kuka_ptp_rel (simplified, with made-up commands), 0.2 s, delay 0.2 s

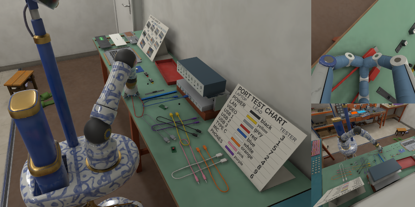R joints -43 48 22 96 -11 8 43, 340 558 805, 9 54 -84, 92 28 28, 0, tips 0 -7 133, 6 4 131, -7 7 133. Torso joints 474. Base. Camera 28 -839 1722, 27 77 -57, 94 -35 -3

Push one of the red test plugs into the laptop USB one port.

PTP_REL {A1 0.37, A2 -0.95, A3 0.40, A4 0.26, A5 0.17, A6 0.71, A7 -0.04}
GRIP(14.4)
SET_thumb({thumb_x 0.0, thumb_y -0.8, thumb_z 1.5})
SET_index({index_x 0.9, index_y 1.2, index_z 2.4})
SET_middle({middle_x -1.4, middle_y 0.3, middle_z 2.6})
